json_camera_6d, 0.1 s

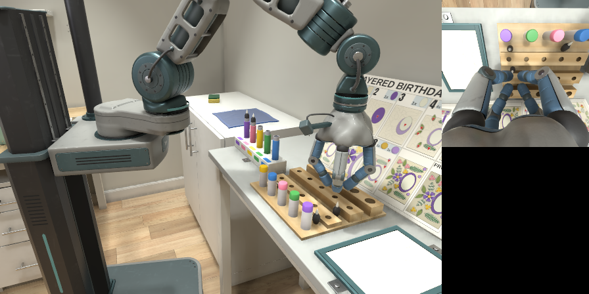R 252 72 627, 2 92 39, 42 -36 83, 20, tips 0 -19 157, 19 0 157, 0 19 157, -20 0 157. Base. Camera 406, -3 -92 -38
{"arm": {"position": [0.252, 0.072, 0.627], "rotation": [-0.908, -0.143, 0.394, 0.419, -0.362, 0.833], "gripper": 0.020, "thumb": [0.000, -0.019, 0.157], "index": [0.019, 0.000, 0.157], "middle": [0.000, 0.019, 0.157], "ring": [-0.020, 0.000, 0.157]}, "base": [0.000, 0.000, 0.000]}

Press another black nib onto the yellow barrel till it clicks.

{"arm": {"position": [0.255, 0.083, 0.625], "rotation": [-0.907, -0.137, 0.399, 0.420, -0.358, 0.834], "gripper": 0.020, "thumb": [0.000, -0.020, 0.157], "index": [0.020, 0.000, 0.157], "middle": [0.000, 0.020, 0.157], "ring": [-0.020, 0.000, 0.157]}, "base": [0.000, 0.000, 0.000]}
